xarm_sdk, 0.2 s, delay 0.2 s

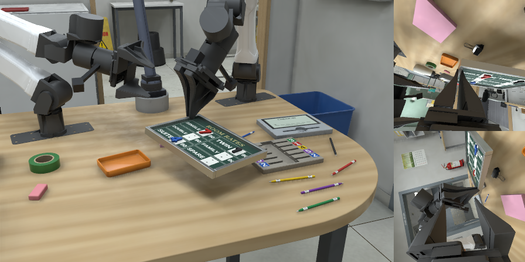R 288 -122 170, 69 69 -20, -14 -14 -98, 65. L 336 -39 97, 7 -62 -78, 96 24 -11, 6. Camera 1079 -422 401, -82 43 -38, 47 88 0
right.set_servo_cartesian([287.8, -122.3, 170.4, -101.4, 0.4, -45.0])
right.set_gripper_position(733)
left.set_servo_cartesian([336.1, -38.7, 97.5, -172.0, 38.1, 109.0])
left.set_gripper_position(69)

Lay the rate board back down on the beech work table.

right.set_servo_cartesian([282.9, -127.6, 187.6, -97.8, 0.3, -45.1])
left.set_servo_cartesian([377.4, -91.5, 71.8, -176.7, 36.1, 105.3])
left.set_gripper_position(12)
